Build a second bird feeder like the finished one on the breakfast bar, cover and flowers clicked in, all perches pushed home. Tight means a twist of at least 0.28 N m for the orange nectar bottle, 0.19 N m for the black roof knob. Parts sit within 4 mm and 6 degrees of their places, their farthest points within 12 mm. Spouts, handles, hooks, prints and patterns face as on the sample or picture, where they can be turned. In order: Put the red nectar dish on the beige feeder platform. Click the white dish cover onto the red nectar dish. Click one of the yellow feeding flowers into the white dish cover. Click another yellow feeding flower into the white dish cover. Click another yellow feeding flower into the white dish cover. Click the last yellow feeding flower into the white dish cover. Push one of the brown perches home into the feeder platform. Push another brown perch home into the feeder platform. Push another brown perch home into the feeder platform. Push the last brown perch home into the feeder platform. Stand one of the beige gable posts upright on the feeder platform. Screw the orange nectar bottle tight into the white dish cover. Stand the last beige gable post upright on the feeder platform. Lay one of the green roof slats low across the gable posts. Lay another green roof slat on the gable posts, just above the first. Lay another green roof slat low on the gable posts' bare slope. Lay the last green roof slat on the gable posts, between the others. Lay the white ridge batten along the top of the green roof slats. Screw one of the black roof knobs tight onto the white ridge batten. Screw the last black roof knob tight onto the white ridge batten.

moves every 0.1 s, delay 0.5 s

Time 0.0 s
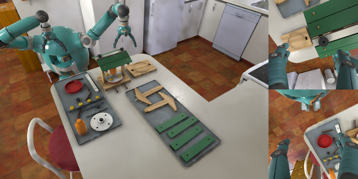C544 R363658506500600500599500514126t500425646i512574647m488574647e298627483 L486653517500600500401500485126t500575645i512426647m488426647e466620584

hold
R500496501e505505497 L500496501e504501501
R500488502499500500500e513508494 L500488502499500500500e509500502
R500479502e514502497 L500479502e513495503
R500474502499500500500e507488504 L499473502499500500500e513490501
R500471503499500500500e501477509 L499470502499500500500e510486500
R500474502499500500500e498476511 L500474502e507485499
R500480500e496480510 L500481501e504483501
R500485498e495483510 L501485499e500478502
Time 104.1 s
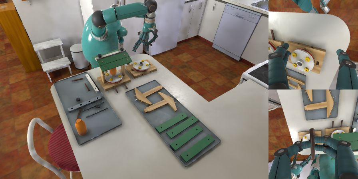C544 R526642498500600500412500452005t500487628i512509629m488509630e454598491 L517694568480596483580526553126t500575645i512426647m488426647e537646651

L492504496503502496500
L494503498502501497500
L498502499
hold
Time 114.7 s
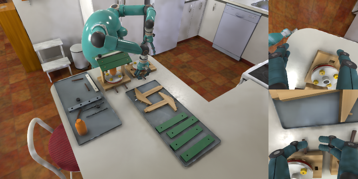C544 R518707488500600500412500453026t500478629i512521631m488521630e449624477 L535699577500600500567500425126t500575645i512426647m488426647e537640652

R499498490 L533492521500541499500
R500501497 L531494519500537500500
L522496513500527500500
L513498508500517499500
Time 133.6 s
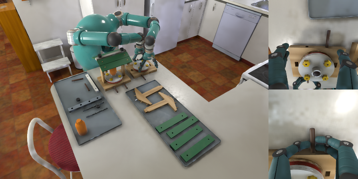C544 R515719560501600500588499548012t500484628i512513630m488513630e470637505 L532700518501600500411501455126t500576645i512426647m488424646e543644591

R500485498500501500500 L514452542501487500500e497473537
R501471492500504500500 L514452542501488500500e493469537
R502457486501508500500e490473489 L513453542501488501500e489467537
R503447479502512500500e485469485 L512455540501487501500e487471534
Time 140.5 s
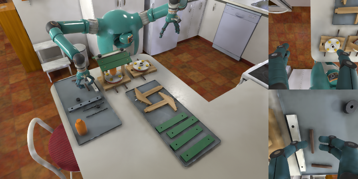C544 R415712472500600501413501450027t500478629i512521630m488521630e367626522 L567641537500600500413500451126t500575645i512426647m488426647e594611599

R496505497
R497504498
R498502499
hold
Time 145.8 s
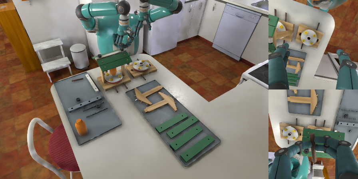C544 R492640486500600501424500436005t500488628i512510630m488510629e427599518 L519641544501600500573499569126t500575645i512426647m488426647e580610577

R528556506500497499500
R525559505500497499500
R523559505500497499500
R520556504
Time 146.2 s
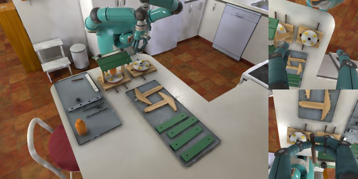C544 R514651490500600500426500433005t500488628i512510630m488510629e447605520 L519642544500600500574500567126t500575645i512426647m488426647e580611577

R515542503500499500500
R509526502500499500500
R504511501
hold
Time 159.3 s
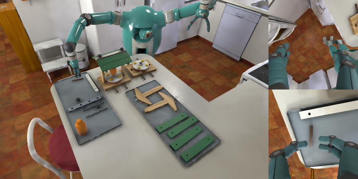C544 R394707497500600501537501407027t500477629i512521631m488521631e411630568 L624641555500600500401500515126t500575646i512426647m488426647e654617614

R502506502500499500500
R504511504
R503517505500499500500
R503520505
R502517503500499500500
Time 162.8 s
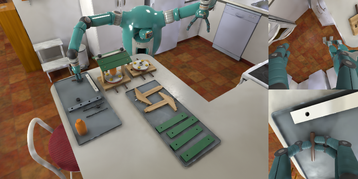C544 R395718499500600500533500406005t500488628i512510630m488509630e410635568 L623642555500600500401500514126t500575646i512426647m488426647e654618613

R522440509500481500500e503471513 L473554480500473500500
R524442510500481500500 L473553480500474500500
R525445511501481500500 L473554481500474500500e488508468
R528448512501482500500 L474551481499474501500e487508470
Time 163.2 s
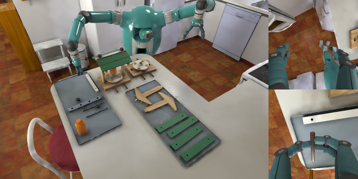C544 R399701501500600499545500411005t500488628i512510630m488509630e408625573 L615658548501600500401501486126t500575646i512426647m488426647e653619609

R533451513501482500500 L476548483499476501500
R539457516501481500500m500485490 L483536488499483500500
R544463519501481500500 L491522493500490500500
R548470522500481500500 L496509496
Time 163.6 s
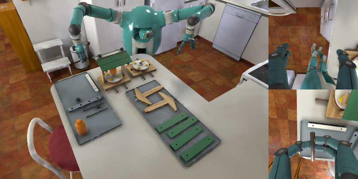C544 R409675505500600499568500427005t500488628i512510630m488509630e408612580 L603681540501600501414501449126t500575646i512426647m488426647e650622597

R553476523500481500500
R556482524501482499500e511485504 L500500500499500500500
R557487524501482499500e513485502
R558492525501481500500
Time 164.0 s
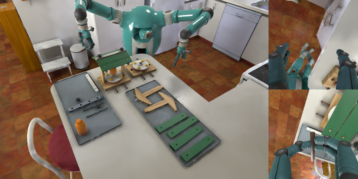C544 R423654511500600500586500448005t500488628i512510630m488509630e411604584 L594701533500600501435501424126t500575646i512426647m488426647e644626584

R558495525500481500500 L500499500
R559501525501482499500
R559504526501482499500
R558508525500481499500e524489492
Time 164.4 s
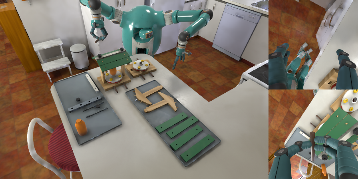C544 R445643520500600500597500474005t500488628i512510630m488509630e414598587 L593703532500600500438500421126t500575646i512426647m488426647e643627583

R557511525500481499500e526490491
R556515525501482499500e528492489
R554520524501481500500
R550527521500481500500
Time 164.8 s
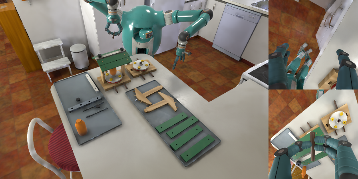C544 R471641531499600500600501502005t500488628i512510630m488509630e421593585 L593703532500600500438500421126t500575646i512426647m488426647e643627583

R546534520500481499500
R541540518500482499500
R536545516500482499500
R533551515501481499500
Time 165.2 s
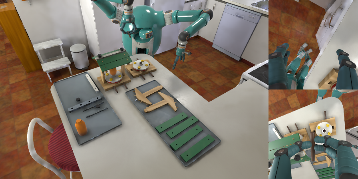C544 R496646542500600500596500529005t500488628i512510630m488509630e433589581 L593703532500600500438500421126t500575646i512426647m488426647e643627583

R529553513501481499500
R527554512500482499500e533519481
R524551511500484499500e533519484
R518538509500488500500
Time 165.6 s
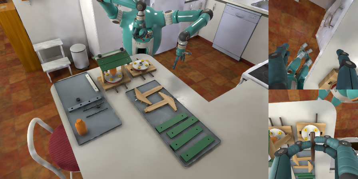C544 R516659550499600499584501555005t500488628i512510630m488509630e446589573 L593703532500600500438500421126t500575646i512426647m488426647e643627583

R510523505500493500500
R505510502500496499500
R501503501500499499500
R500500500
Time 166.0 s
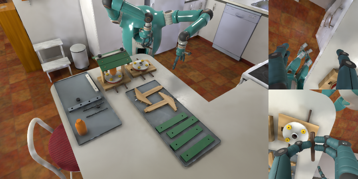C544 R529682556500600500566500576005t500488628i512510630m488509630e461597564 L593703532500600500438500421126t500575646i512426647m488426647e643627583

hold
B500500499
B500500493
Rt500516491 B500499480
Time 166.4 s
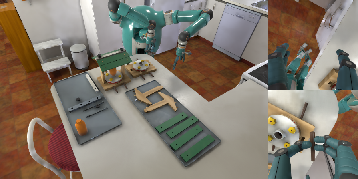C544 R535694559500600500555500583005t500488628i512510630m488509630e469602561 L593703532500600500438500421126t500575646i512426647m488426647e643627583

B501499465
B501499452
Rm500484489 B501500441
B501500433
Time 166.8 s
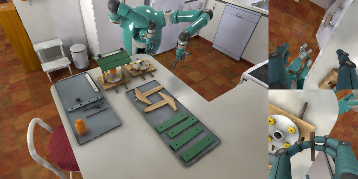C544 R535694559500600500556500583005t500488628i512510630m488509630e468602561 L592703531500600500438500421126t500575646i512426647m488426647e643627583

B501499428
B501499426
B501499428
B501499431
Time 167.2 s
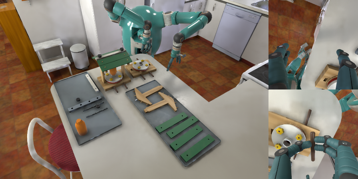C544 R525694557500600500565500576005t500488629i512510630m488509630e461602566 L579703524500600500430500429126t500575646i512426647m488426647e637627571

B501499439
B501499449
B501500461
B500500476
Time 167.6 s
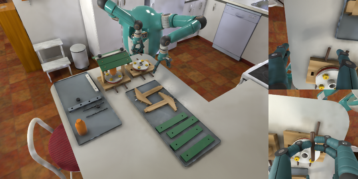C544 R507694558500600500580500561005t500488629i512510630m488509630e447602579 L553703514500600500416500446126t500575646i512426647m488426647e621627548

B500500490
hold
hold
hold
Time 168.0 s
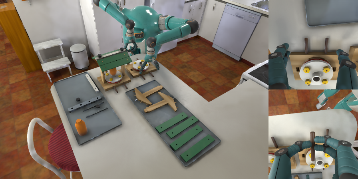C544 R493694561500600500589500546005t500488629i512510630m488509630e437602594 L531703510500600500408500461126t500575646i512426647m488426647e602627531

hold
R500505501 L502504500
R500512502 L504510500
R501528502 L505520500500501500500
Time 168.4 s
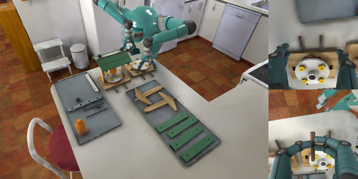C544 R491694562500600500590500543005t500488629i512510630m488509630e435602598 L527703509500600500407500464126t500575646i512426647m488426647e597627528

R501541503500501500500 L505527500
R502546502 L503524501
R502542500 L501516501
R501530499 L500507500
R501517499 L500502500
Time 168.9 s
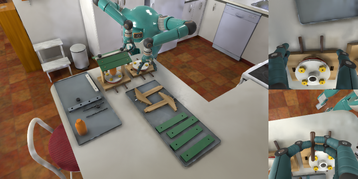C544 R491696563500600500590500543005t500488629i512510630m488509630e435603597 L528705509500600500407500464126t500575646i512426647m488426647e598628528

R501506499
hold
hold
R499500499500499500500 L499500502
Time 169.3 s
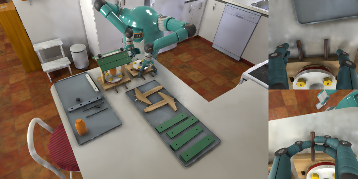C544 R492714563500600500590500543005t500488629i512510630m488509630e439611590 L529714509500600500407500464126t500575646i512426647m488426647e597632527

R498500498499498500500 L498500504
R497501496499497499500 L496500506500499500500
R498501495500496499500 L495500508
R500500494 L496500507500499500500
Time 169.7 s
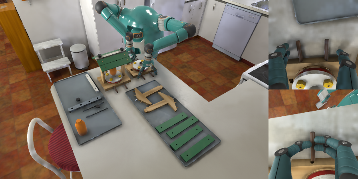C544 R492719563500600500590500543005t500488629i512510630m488509630e440614588 L529715509500600500407500464126t500575646i512426647m488426647e597632526

R502500495 L498500504
R503500495 L499500502
R503500495
R502500496
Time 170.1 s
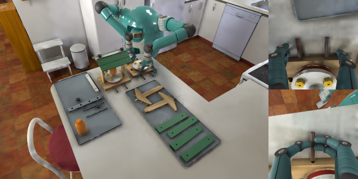C544 R492719561501600499589500546005t500488629i512510630m488509630e439614588 L528715511500600500407500463126t500575646i512426647m488426647e597632526

R501500497499500500500
R501500498
hold
hold
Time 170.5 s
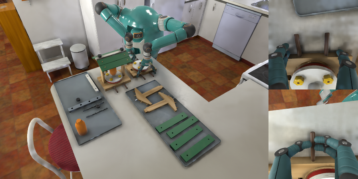C544 R492719559501600499588500547004t500488629i512510630m488509630e439616588 L527715513500600500407500463126t500575646i512426647m488426647e596632526

Lt500501500
R500500499
R501500497
R503500494
